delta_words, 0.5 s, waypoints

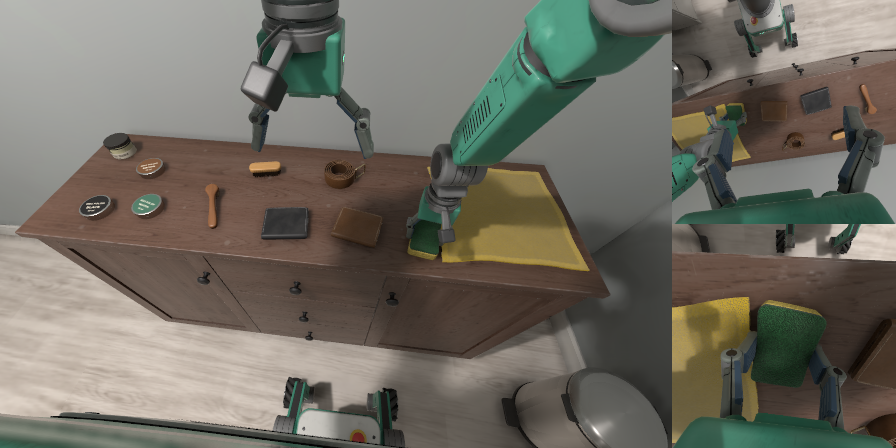R 211 531 366, 0 100 0, -96 0 29, 58. L -29 219 283, 0 100 0, -100 0 10, 116. Base. Head 6 53. Camera 555, 0 80 60, 100 0 0

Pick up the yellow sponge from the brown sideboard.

R right 1 up 6 ccw 1 close 14 L right 0 tipaway 0 E500499
